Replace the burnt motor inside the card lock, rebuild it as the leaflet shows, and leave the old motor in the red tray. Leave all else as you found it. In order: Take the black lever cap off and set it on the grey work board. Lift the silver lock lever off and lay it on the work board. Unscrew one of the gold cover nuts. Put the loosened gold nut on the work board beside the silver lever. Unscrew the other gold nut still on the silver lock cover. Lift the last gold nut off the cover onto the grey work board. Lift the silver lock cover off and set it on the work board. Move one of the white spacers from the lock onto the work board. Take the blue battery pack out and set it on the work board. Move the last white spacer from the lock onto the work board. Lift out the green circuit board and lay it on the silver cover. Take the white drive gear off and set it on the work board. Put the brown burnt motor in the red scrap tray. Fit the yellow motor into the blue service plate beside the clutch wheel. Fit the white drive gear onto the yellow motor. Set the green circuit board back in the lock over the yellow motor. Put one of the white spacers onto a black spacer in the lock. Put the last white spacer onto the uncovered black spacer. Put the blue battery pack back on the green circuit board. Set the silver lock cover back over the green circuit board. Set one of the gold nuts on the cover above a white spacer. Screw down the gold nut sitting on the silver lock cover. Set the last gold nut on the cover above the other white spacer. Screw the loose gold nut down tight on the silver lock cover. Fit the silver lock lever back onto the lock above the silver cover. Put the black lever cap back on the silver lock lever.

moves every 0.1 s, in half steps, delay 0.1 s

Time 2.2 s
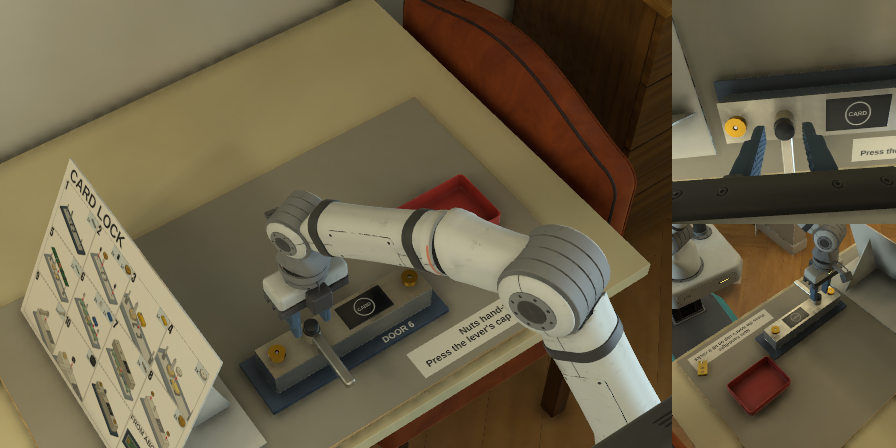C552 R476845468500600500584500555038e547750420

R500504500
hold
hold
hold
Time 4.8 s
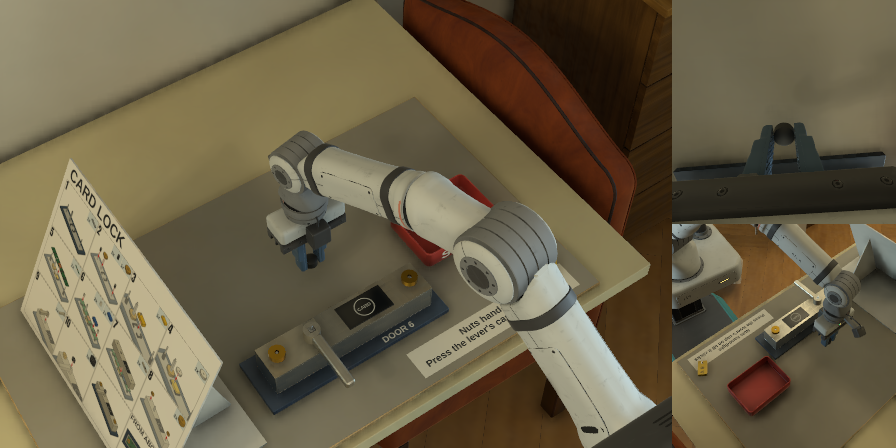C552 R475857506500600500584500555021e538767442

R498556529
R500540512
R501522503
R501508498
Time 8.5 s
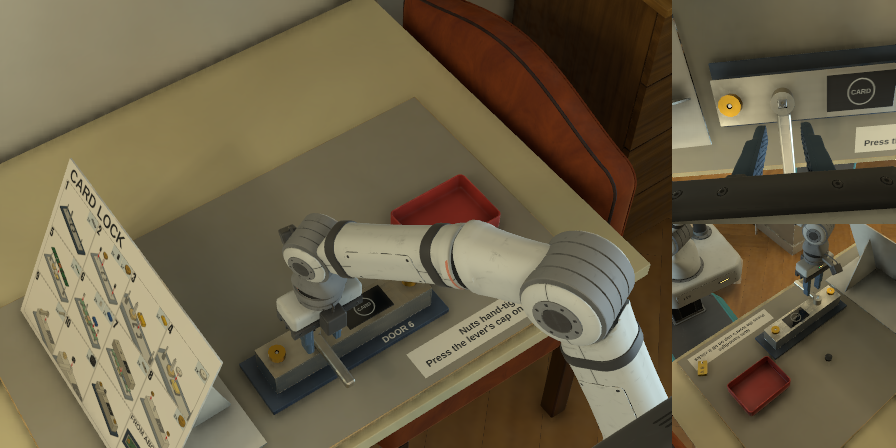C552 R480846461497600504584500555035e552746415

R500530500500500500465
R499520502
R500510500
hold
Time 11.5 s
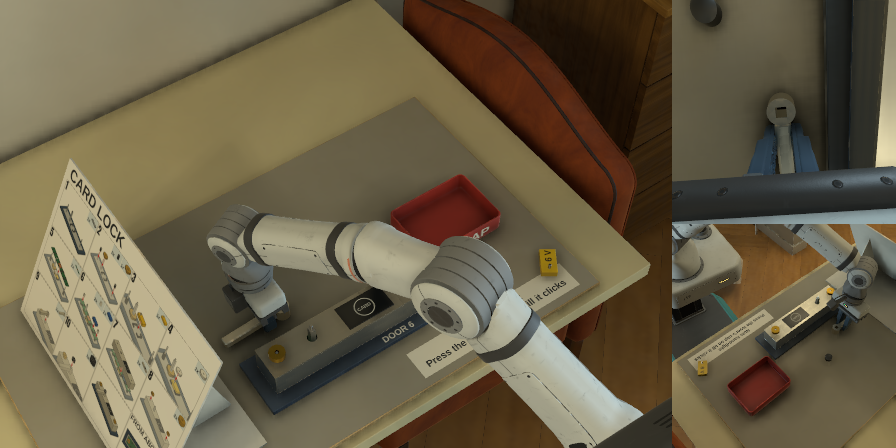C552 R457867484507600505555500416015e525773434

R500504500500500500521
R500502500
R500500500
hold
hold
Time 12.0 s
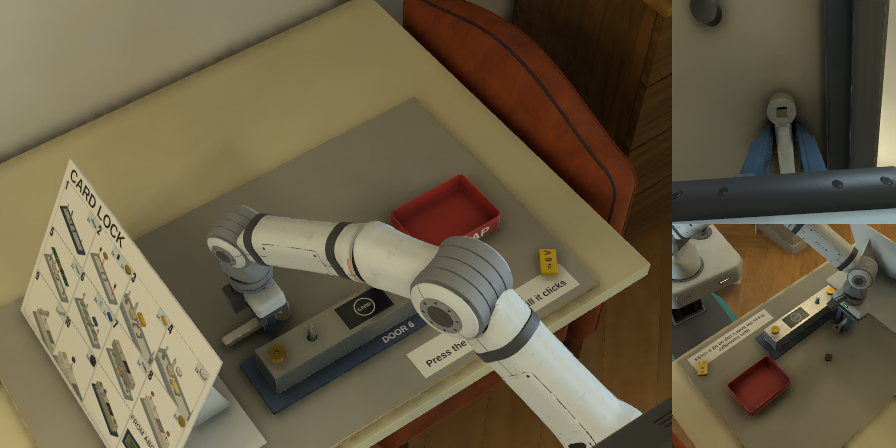C552 R457867484507600505555500416029e525773434

hold
hold
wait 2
R501484498
R500464496500502500500
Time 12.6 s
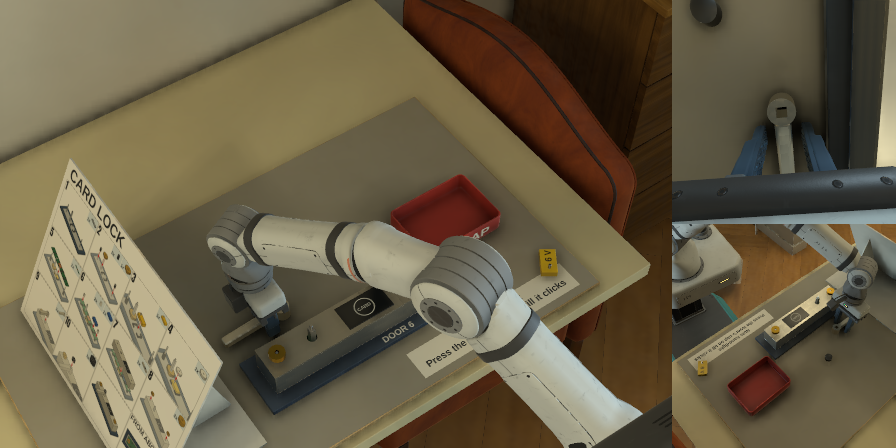C552 R457867484507600504555500416036e525773434

R504440486501510503500
R507424474501522503504
R514424452500538504500
R516436434500554507500
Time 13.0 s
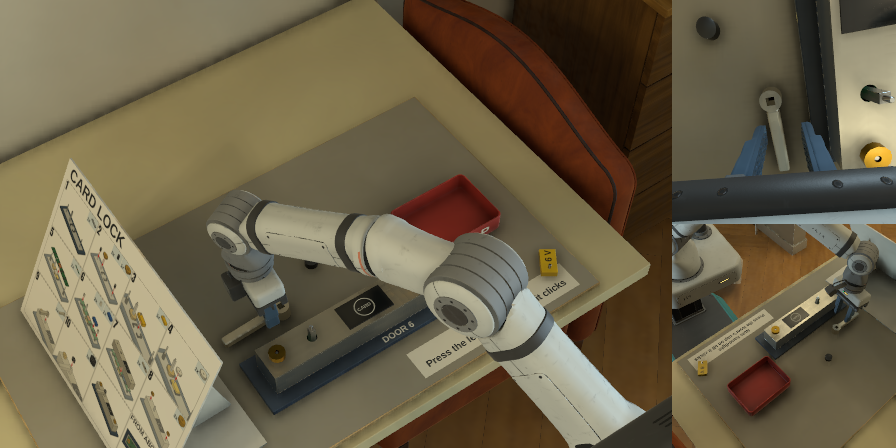C552 R459852478506600504541501409040e530765429

R520456420499566509500
R519472417497568508500
R515488431497556505500
R511496453498540503500
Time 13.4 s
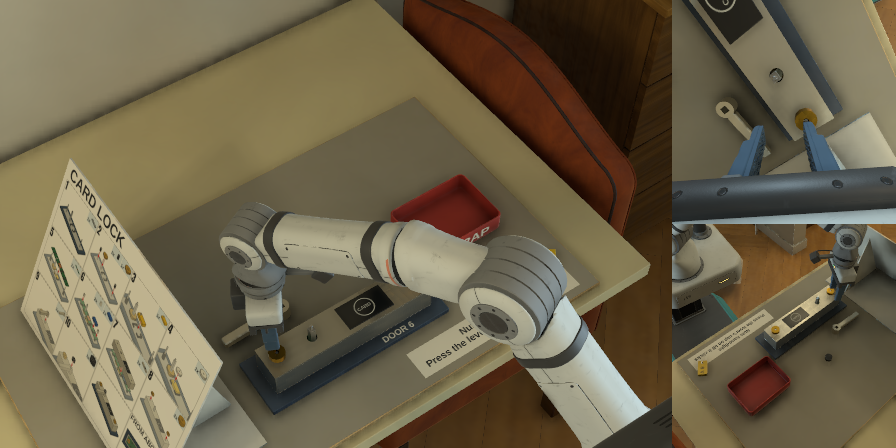C552 R462846464501600501502501400040e537756421

R505500477499520502500
R503498492
R500500500
hold
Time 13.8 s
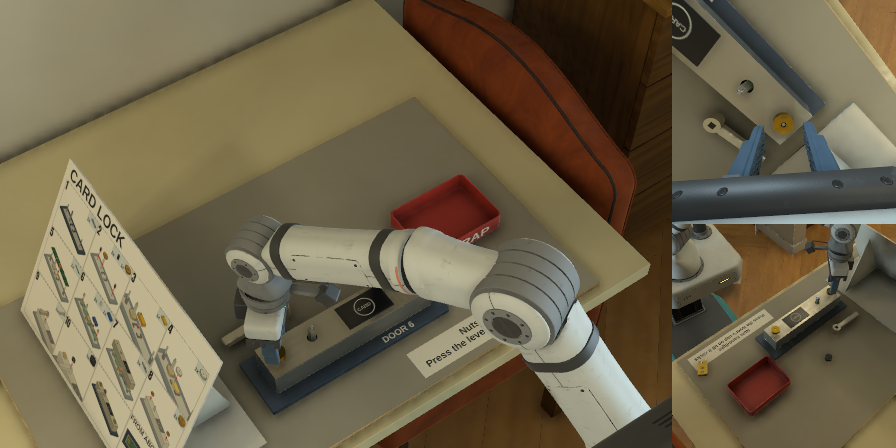C552 R463846459500600500489500401040e540753418

R500502500
R502512501
R502524501
R502532501
R503530499498500499474
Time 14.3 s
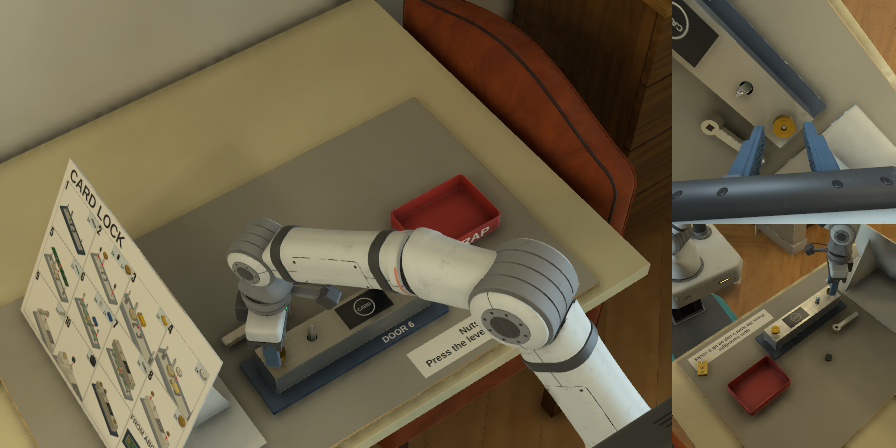C552 R464848459500600500489500401040e539754418

R500520500
R500508500
hold
hold
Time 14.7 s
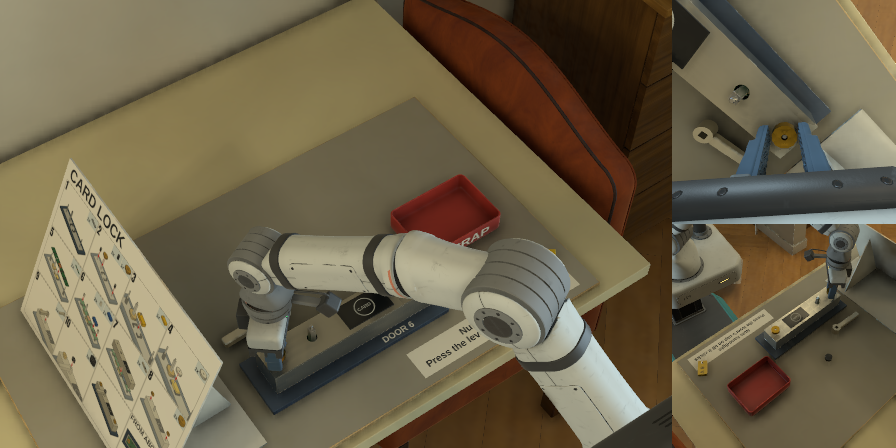C552 R464853459501600500489500401026e538755419

hold
hold
R502500501500486500500
R502500501500464500500
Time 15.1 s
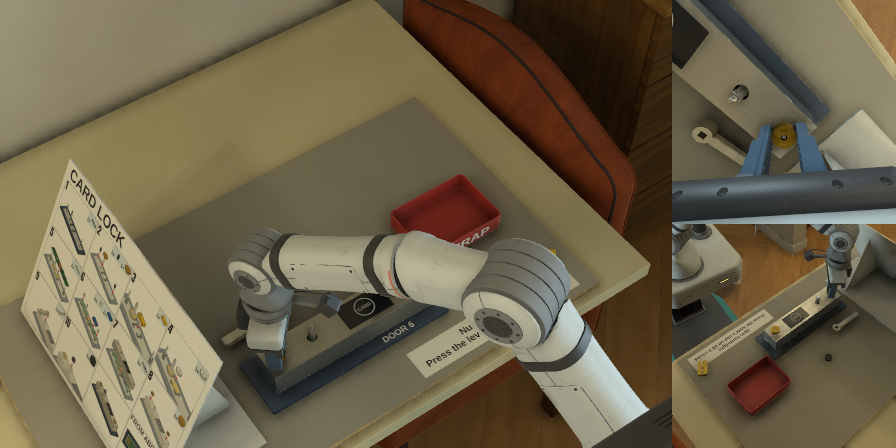C552 R464853459501600500492500400025e538755419

R500500500499426502500
R500500500499394502500
R500498500500380500500
R500498500500376500500
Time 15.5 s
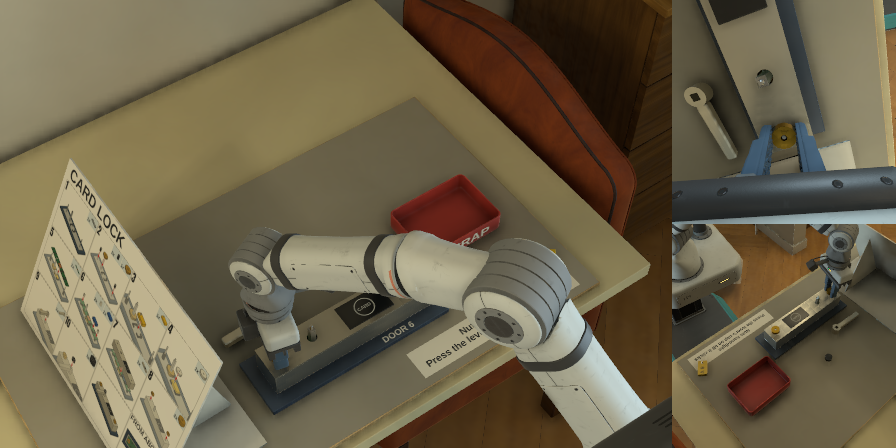C552 R464853459500600500546500411023e538755419

R500498500500374500500
R500498500497374501500
R500498500497376501500
R500498500498376499500
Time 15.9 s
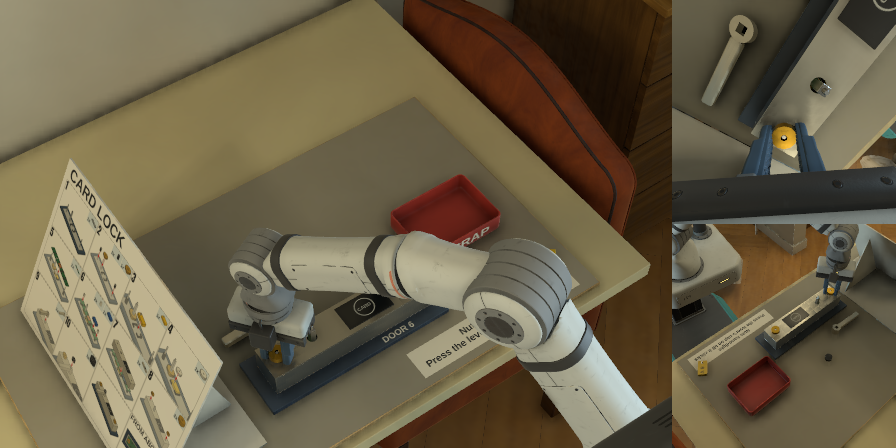C552 R464853459500600500600500491023e538755419

R500498500498376499500
R500498500498376499500
R500498500498376499500
R500500500498374499500
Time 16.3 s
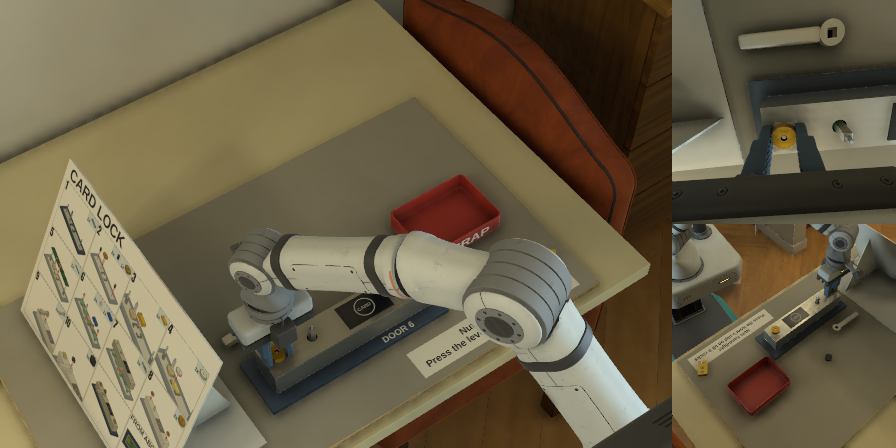C552 R464853459500600500570500572023e538755419

R500500500498374499500
R500500500497376501500
R500498500497376501500
R500498500497376501500
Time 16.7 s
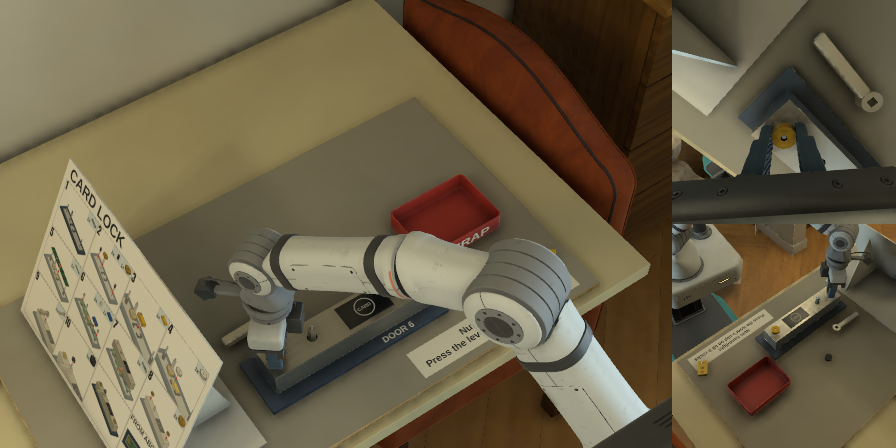C552 R464852459500600500498500600023e538755419

R500498500499374502500
R500500500497374501500
R500500500497376501500
R500498500498376499500
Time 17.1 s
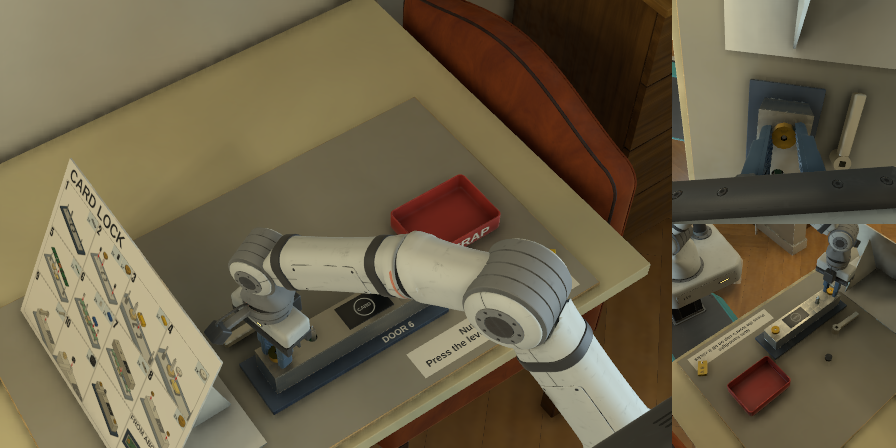C552 R464852459500600500421500561023e538755419

R500498500498376499500
R500498500498376499500
R500498500497376501500
R500498500497382501500
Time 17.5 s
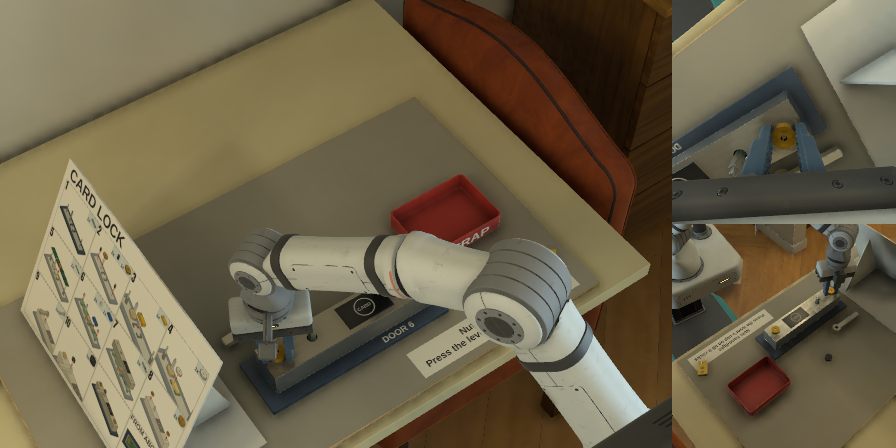C552 R464852459500600500403500477023e538755419

R500498500500424500500
R500500500500470500500
hold
hold
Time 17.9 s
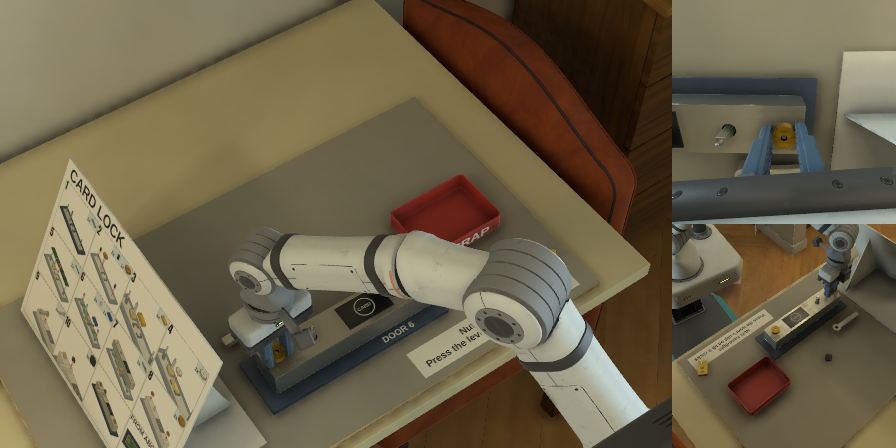C552 R464852459500600500423500437023e538755419

R500500500500516500510
R500500500500538500500
R500500500500574500500
R500498500500604500500
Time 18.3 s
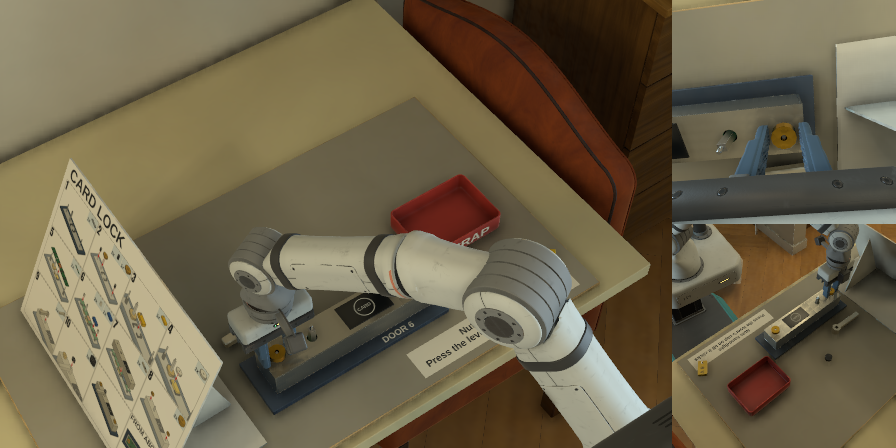C552 R464852459500600500408500460033e538755419

R500498500503620499500
R500500500503624499500
R500500500500626500500
R502500501500626500500
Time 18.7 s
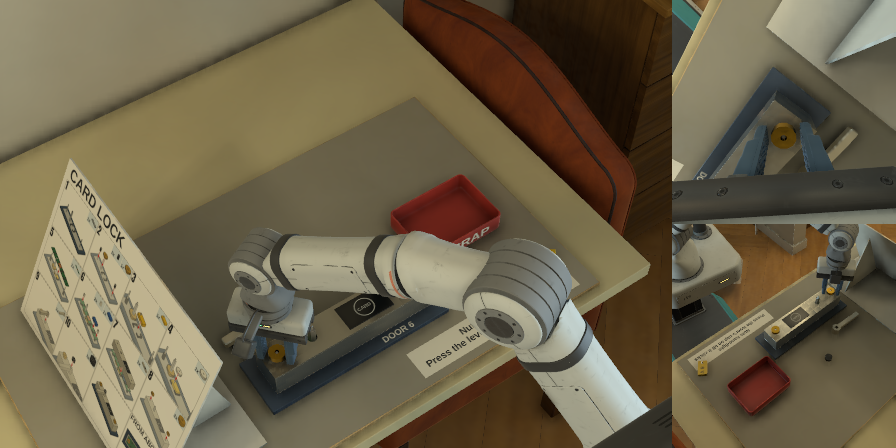C552 R464852459500600500411500545033e538755419

R502500501501624498500
R501500498501624498500
R498500499502624501500
R500498500502624501500
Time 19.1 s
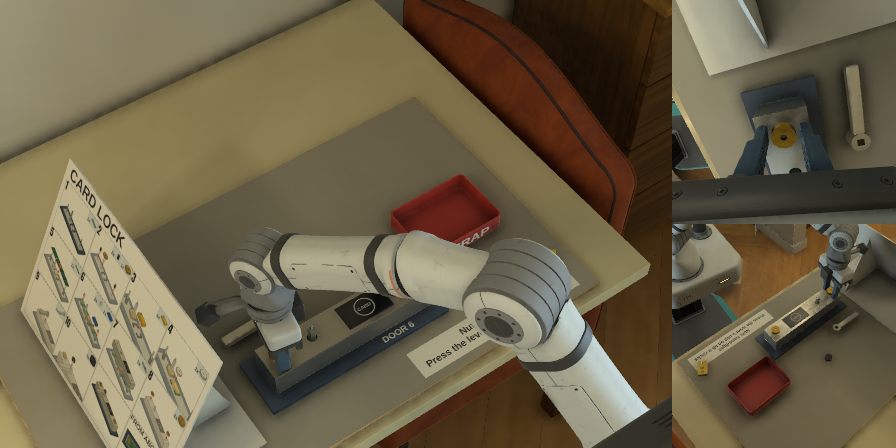C552 R464852459500600500469500595033e538755419

R500498500500624500500
R500500500501626498500
R500500500501626498500
R500500500500624500500
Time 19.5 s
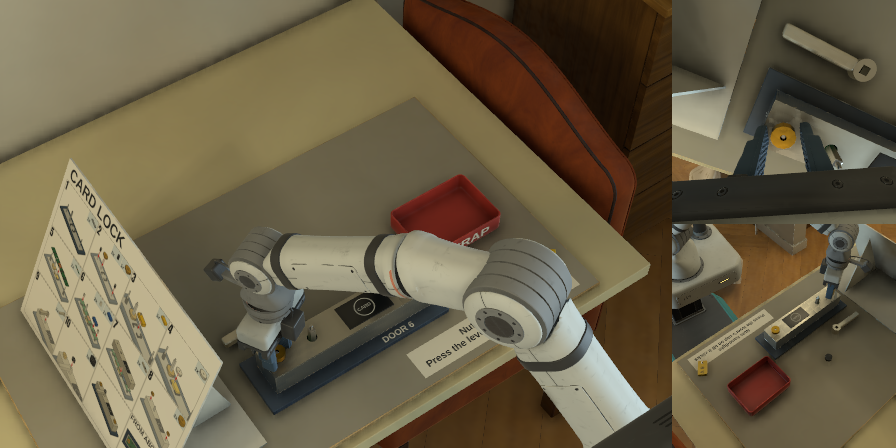C552 R464852459500600500555500584033e538755419

R502500501502624501500
R500500500502624501500
R499498497500624500500
R500498500500624500500
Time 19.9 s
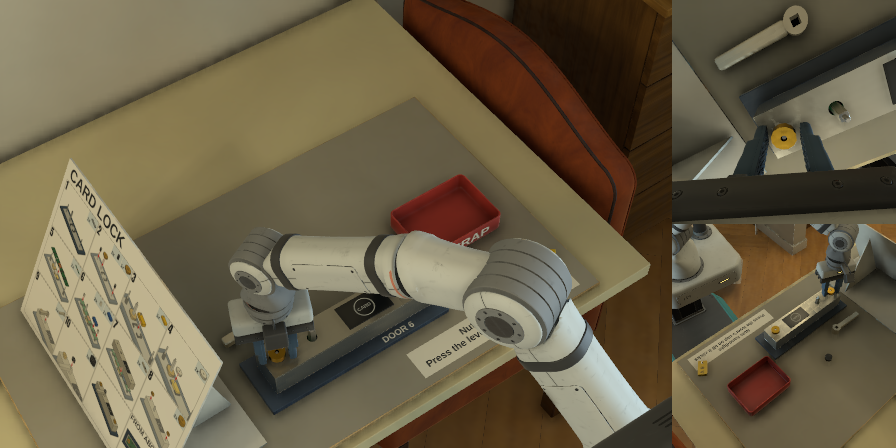C552 R464852459500600500600500499033e538755419

R500500500501626498500
R500500500501626498500
R500500500502624501500
R502500501502624501500
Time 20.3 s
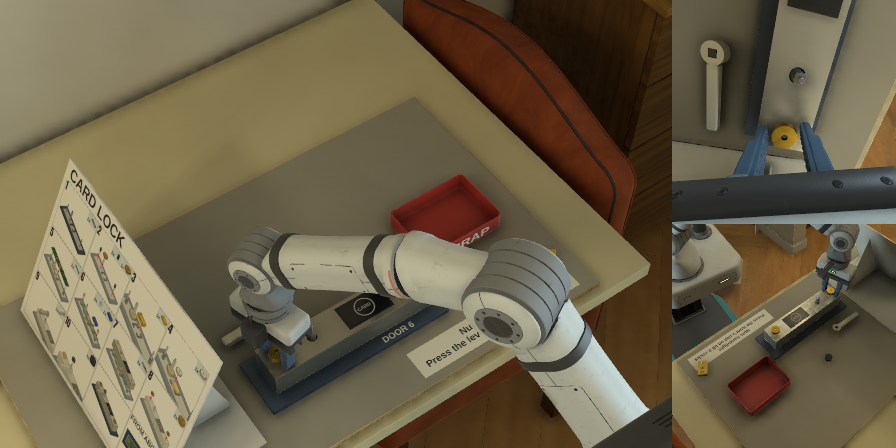C552 R464852459500600500561500421033e538755419

R501500498500624500500
R500500500501614498481
R500498500501560498500
R500498500500494500500
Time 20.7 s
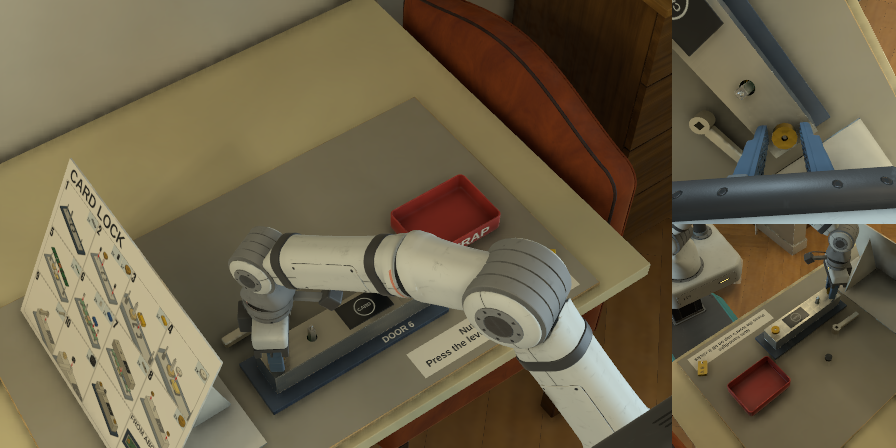C552 R464852459501600500494500400033e538755419

R500500500499432502500
R500500500499396502500
R500500500500378500500
R500500500500376500500
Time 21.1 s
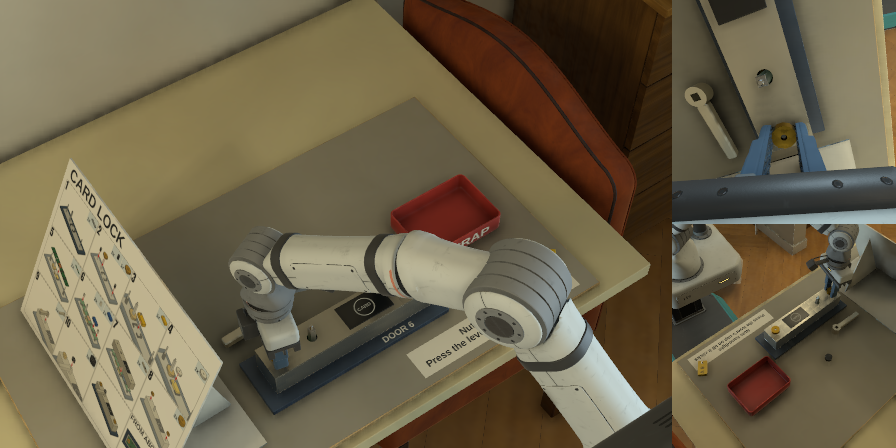C552 R464852459500600500555500417024e538755419

R500500500500376500500
R500500500498376499500
R500500500498374499500
R500500500497374501500
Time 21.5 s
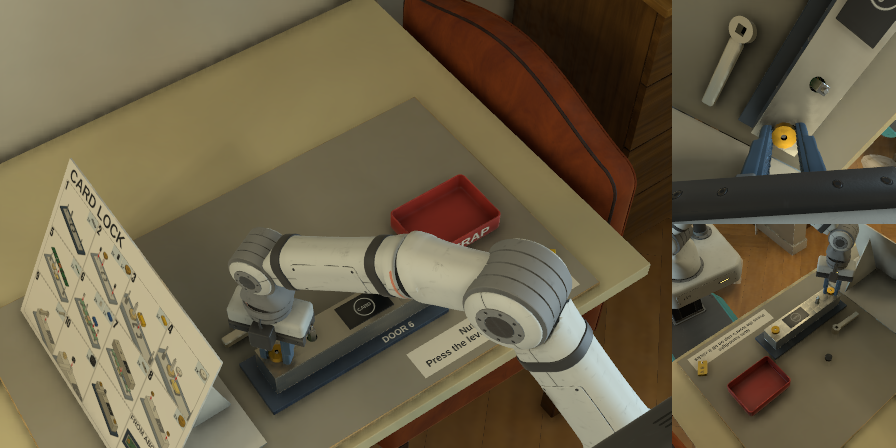C552 R464852459500600500598500480024e538755419

R500500500498376499500
R500500500500376500500
R500500500500374500500
R500500500498374499500
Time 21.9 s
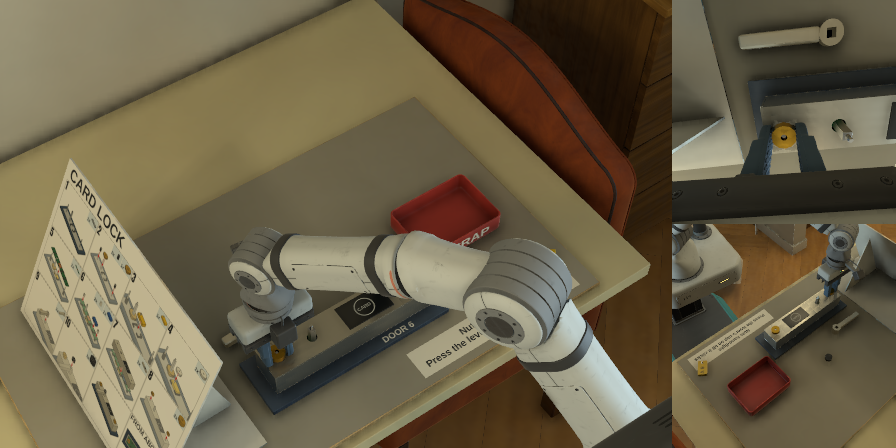C552 R464852459500600500577500564024e538755419

R500500500498376499500
R500500500497376501500
R500500500497376501500
R500500500499376502500
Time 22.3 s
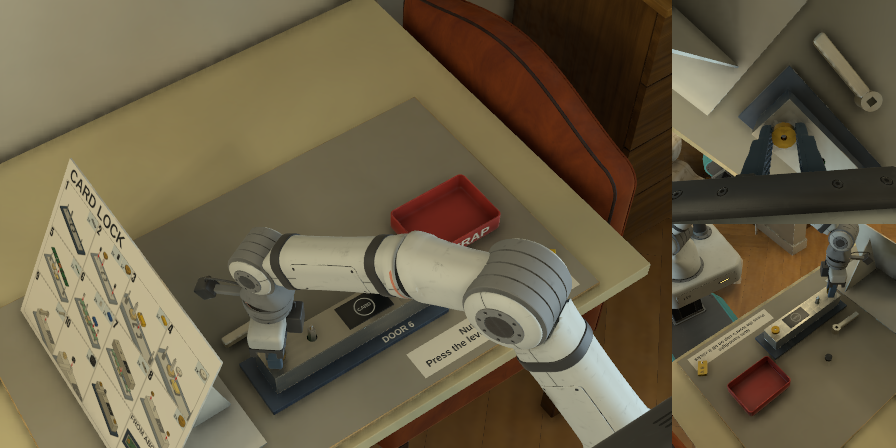C552 R464852459500600500487500599023e538755419

R500500500499374502500
R500500500498374499500
R500500500498376499500
R500500500498376499500
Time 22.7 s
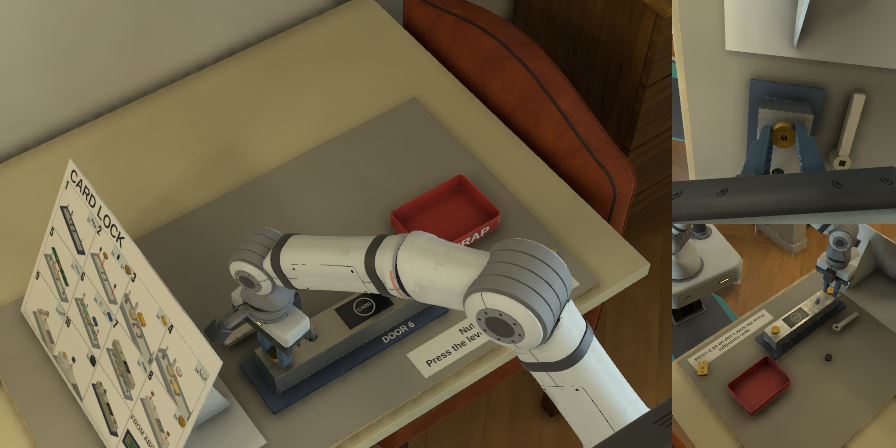C552 R464852459500600500415500552023e538755419

R500500500498376499500
R500500500497374501500
R500500500497374501500
R500500500500384500500
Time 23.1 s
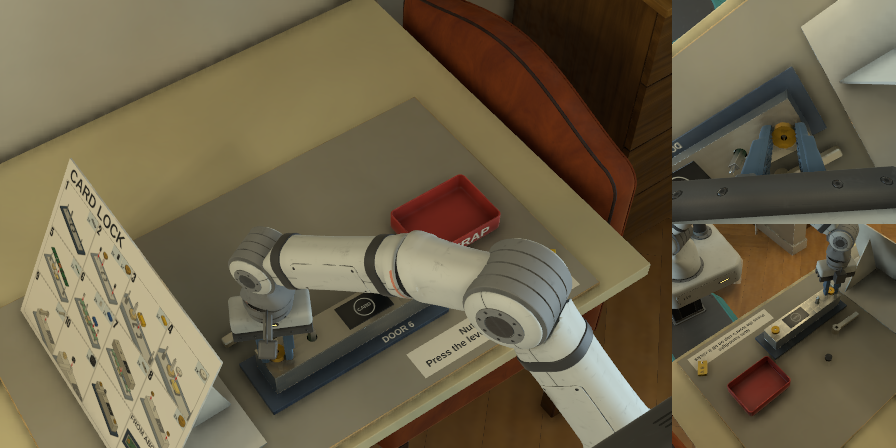C552 R464852459500600500403500476023e538755419

R500500500500426500500
R500500500500470500500
hold
hold
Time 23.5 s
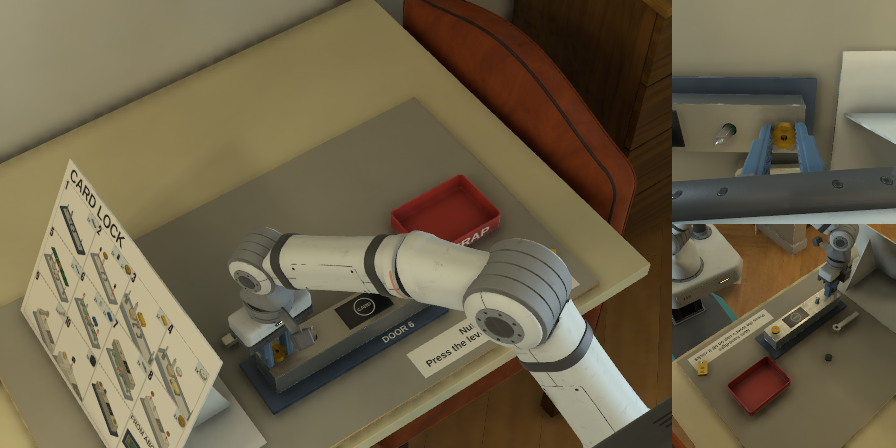C552 R464852459500600500423500437023e538755419

R500500500500516500510
R500500500500538500500
R500500500500574500500
R500500500500604500500
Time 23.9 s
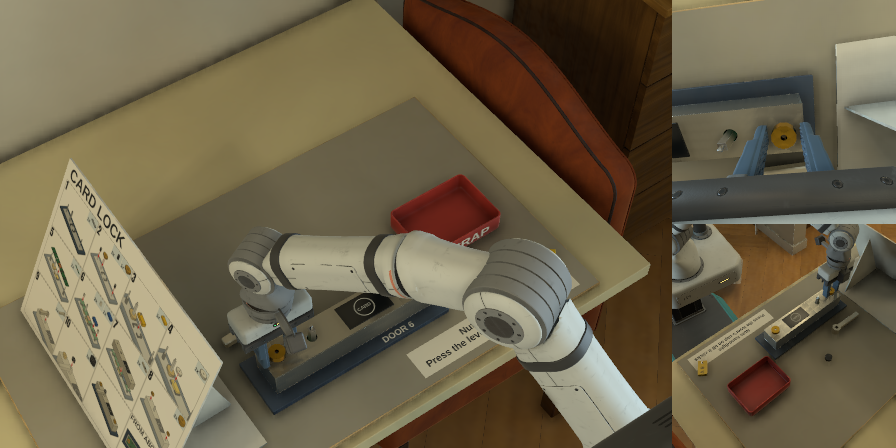C552 R464852459500600500412500452033e538755419

R500500500502620501500
R500500500503624499500
R500498500501626498500
R500500500500626500500
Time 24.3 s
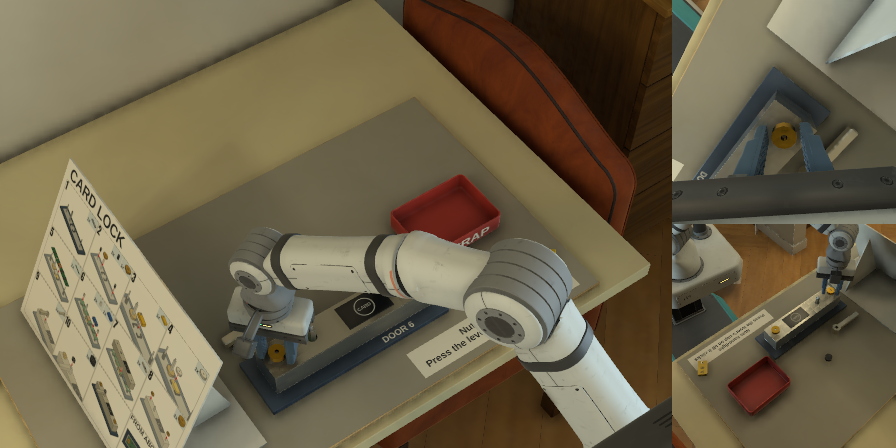C552 R464852459500600500411500545033e538755419

R502500501502624501500
R501498498502624501500
R500498500500624500500
R500500500500624500500
